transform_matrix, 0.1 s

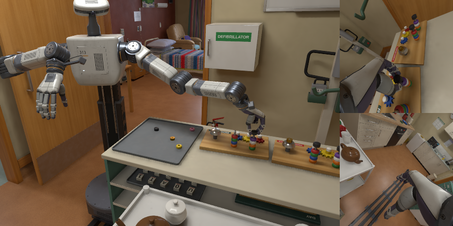R 625 21 298, 0 0 -100, 100 0 0, 96, tips 15 -12 123, 21 106 124, 4 106 125, -13 107 122, -28 104 102. L 452 819 117, 0 0 -100, 28 -96 0, 20, tips 16 -29 124, 24 -64 125, 7 -65 125, -10 -40 63, -21 -39 57. Base. Camera 1474 485 640, -92 -5 -39, -4 100 -2
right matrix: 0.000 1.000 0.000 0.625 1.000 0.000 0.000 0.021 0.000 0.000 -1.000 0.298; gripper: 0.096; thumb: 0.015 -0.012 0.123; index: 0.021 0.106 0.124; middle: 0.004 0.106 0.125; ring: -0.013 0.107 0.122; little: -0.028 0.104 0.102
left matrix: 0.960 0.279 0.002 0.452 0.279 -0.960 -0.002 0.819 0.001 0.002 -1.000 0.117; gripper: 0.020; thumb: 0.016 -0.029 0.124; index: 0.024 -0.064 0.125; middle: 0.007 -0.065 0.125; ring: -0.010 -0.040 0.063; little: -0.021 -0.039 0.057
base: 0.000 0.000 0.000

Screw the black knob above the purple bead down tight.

right matrix: 0.000 1.000 0.000 0.624 1.000 0.000 0.000 0.021 0.000 0.000 -1.000 0.298
left matrix: 0.983 0.186 0.002 0.452 0.186 -0.983 -0.002 0.820 0.001 0.002 -1.000 0.116; gripper: 0.005; thumb: 0.016 -0.041 0.121; index: 0.023 -0.058 0.124; middle: 0.006 -0.060 0.123; ring: -0.010 -0.040 0.060; little: -0.021 -0.039 0.056
